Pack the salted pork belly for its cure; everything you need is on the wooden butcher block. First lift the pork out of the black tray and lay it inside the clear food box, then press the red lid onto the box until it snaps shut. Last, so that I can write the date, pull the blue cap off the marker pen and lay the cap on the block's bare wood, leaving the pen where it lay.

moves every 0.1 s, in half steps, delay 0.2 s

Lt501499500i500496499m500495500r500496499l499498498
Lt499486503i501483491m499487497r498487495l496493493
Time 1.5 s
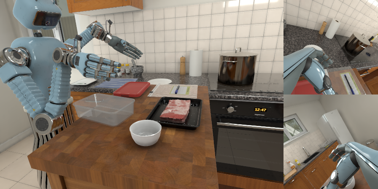C520 R473525405591532526529493405108t516523626i525655627m507655627r489656622l472656603e393583416 L486524522560544433444463426108t516477626i525345627m507345627r489344622l472344603e414486592

Lt497485503i501483491m499487497l496494494
Lt497486502i501486492m500489497r498490496
Lt499489501m500491498r499492497l498495494
Lt501489501m500492499r500493498
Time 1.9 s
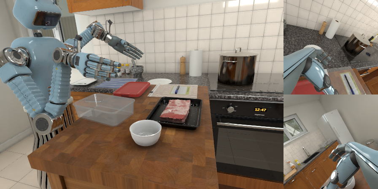C520 R473525405591532526529493405108t516523626i525655627m507655627r489656622l472656603e393583416 L486524522560544433444463426108t514463629i526327618m506330625r487331618l469341600e414486592

Lt501489501m500493499r500495498
Lt501491499m500494499l498495495
Lt501494498
Lt501494498
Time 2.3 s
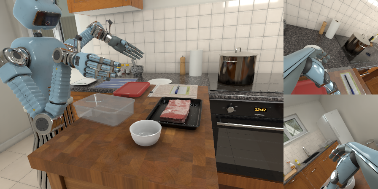C520 R473525405591532526529493405108t516523626i525655627m507655627r489656622l472656603e393583416 L486524522560544433444463426108t515450630i526324617m506320623r486324615l468339598e413486592

Lt501492498
hold
hold
hold
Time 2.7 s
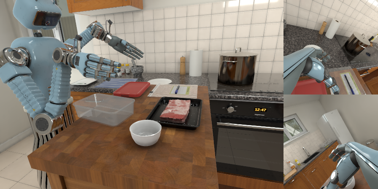C520 R473525405591532526529493405108t516523626i525655627m507655627r489656622l472656603e393583416 L486524522560544433444463426105t516443628i526324617m506318622r486323615l467335594e414486592

L500500500498500501500
L499504498493500504500
L498512494484500510500
L496520489473498513500
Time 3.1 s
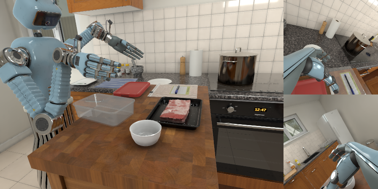C520 R473525405591532526529493405108t516523626i525655627m507655627r489656622l472656603e393583416 L486525522559544432445461426103t516441627i526324617m506318622r486323615l467335594e413486593

L495524480460498520500
L494526470447498524500
L491520461436498528500
L488510447423498534500e494560525
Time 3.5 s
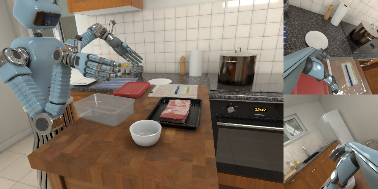C520 R473525405591532526529493405108t516523626i525655627m507655627r489656622l472656603e393583416 L485529517555530422453434442103t516441627i526324617m506319622r486323615l467335594e412492596

L491492436409498537500e498574524
L495468428396496542500e501582521
L500440430384496545500e503590516
L511410439375494549500
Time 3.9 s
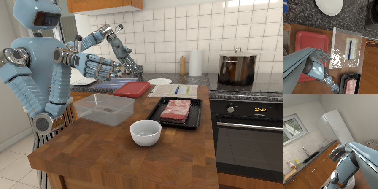C520 R473525405591532526529493405108t516523626i525655627m507655627r489656622l472656603e394583416 L483526504555489417479402499103t516441627i526324617m506319622r486323615l467335594e411506601

L529386461366492554500
L552374491360492560500e527608485
L576380525355492566500e533608472
L599404555355492572500e539608459
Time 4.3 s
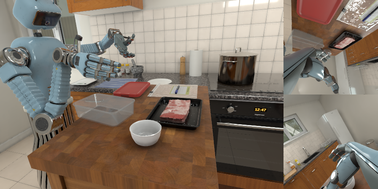C520 R473525405591532525529493404108t516523626i525655627m507655627r489656622l472656603e393583416 L491501497574449457511446583103t516441627i526324617m506319622r486323615l467335594e415526600

L622446573356492580500
L641500573361492589500
L650560551370496597500e556588416
L644616508382500601500e560582402
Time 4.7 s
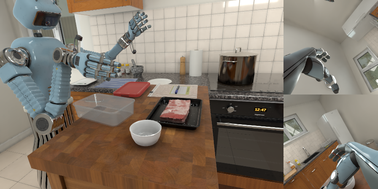C520 R473525405591532525529493404108t516523626i525655627m507655627r489656622l472656603e394583416 L514489511597477503508543590103t516441627i526324617m506319622r486323615l467335594e422543593

L627660451397504607500e562564390
L599682386414508609500e567544380
L559674332435514606500e570522371
L522644303458518594500e568498369
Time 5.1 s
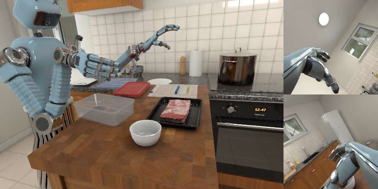C520 R473525406591532525529493404108t516523626i525655627m507655627r489656622l472656603e394583416 L545525504577562483443578524103t516441627i526324617m506319622r486323615l467335594e439561566

L490602301479522575500e560478378
L469566316492522558500e550466392
L460542338499522547500e543460401
R498498501 L457526360504520537500e534456413
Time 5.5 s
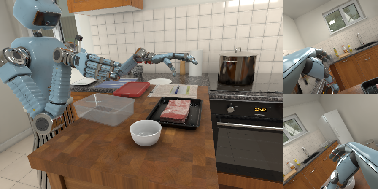C520 R473525405591532525529493404108t516523626i525655627m507655627r489656622l472656603e393583416 L543552461526588460410537523103t516441627i526324617m506319622r486323615l467335594e452558540

L454516383508518529500e525456424
L455508403508516523500e516460435
L459506423508512518500e512466447
L466504442507510515500e507472459
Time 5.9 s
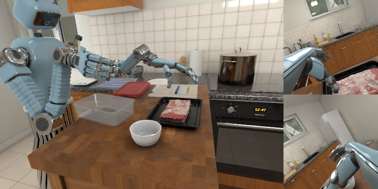C520 R473525405591532525529493404108t516523626i525655627m507655627r489656622l472656603e393583416 L532557435498593463408513536103t516441627i526324617m506319622r486323615l467335594e457549523

L474502460505508509500
L484498478503504503500
L494500494501502502500
R501500502
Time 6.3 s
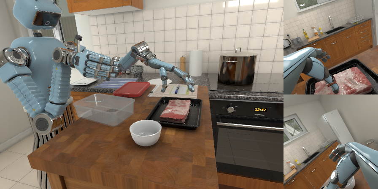C520 R473525405591532526529493404108t516523626i525655627m507655627r489656622l472656603e393583416 L527558426489594467409504542103t516441627i526324617m506319622r486323615l467335594e458545516

L500498500500500500500
hold
hold
L499512498505500496500
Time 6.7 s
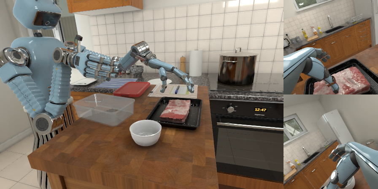C520 R473525405591532526529493405108t516523626i525655627m507655627r489656622l472656603e393583416 L526558425488594468409503542103t516441627i526324617m506319622r486323615l467335594e458544515

L498530494511498494500
L498548488516498492500
L497560486522498490500
L498562488520498491500
